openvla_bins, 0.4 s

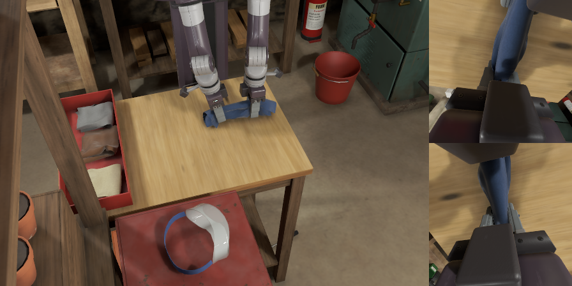R 18 -96 1519, 24 65 72, 24 68 -69, 31. L 131 -112 1530, 0 71 71, -24 -69 69, 28. Base. Camera 1874, -3 -68 -74

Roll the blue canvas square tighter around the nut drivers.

92 135 122 128 128 128 81 91 135 123 129 129 128 73 128 128 128
